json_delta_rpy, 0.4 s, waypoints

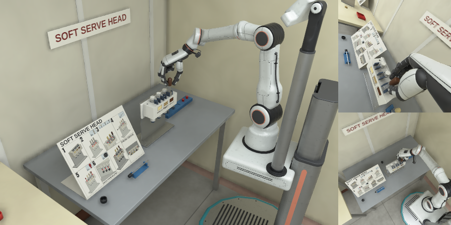R 606 -54 349, 5 3 -100, 84 54 6, 19, tips 21 47 176, 34 87 178, 9 87 178, -14 61 80, -31 59 72. Base. Camera -150 1302 1128, 41 -74 -53, -87 -50 1

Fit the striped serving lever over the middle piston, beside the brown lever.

{"arm": {"position": {"x": 0.0, "y": -0.1, "z": 0.0}, "grip": 0.27, "thumb": {"thumb_x": 0.0, "thumb_y": -9.5, "thumb_z": -0.2}, "index": {"index_x": 0.0, "index_y": 9.0, "index_z": 0.0}, "middle": {"middle_x": 0.0, "middle_y": 9.0, "middle_z": 0.0}, "ring": {"ring_x": 0.1, "ring_y": -3.1, "ring_z": 9.1}, "little": {"little_x": 0.2, "little_y": -1.7, "little_z": 6.8}}, "base": {"forward": 0.1, "left": 0.0, "turn_left": 0.0}}
